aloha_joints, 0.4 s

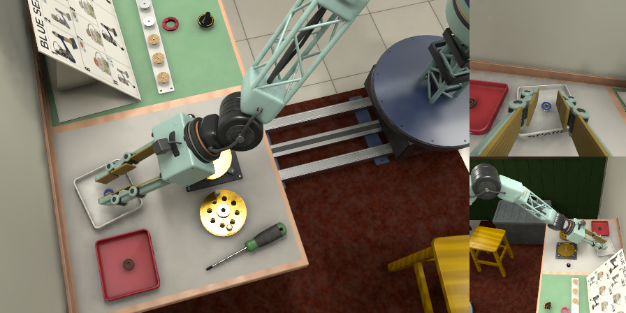R joints -20 68 76 -136 26 -29, 1188 310 47, 84 -2 -54, -3 -100 0, 40. Torso joints 154. Camera 1052 715 1050, -13 -37 -92, -96 27 3
[-0.349, 1.183, 1.333, -2.365, 0.456, -0.508, 0.23, 0.154]

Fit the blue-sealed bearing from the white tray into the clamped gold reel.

[-0.349, 1.202, 1.327, -2.387, 0.467, -0.485, 0.23, 0.154]
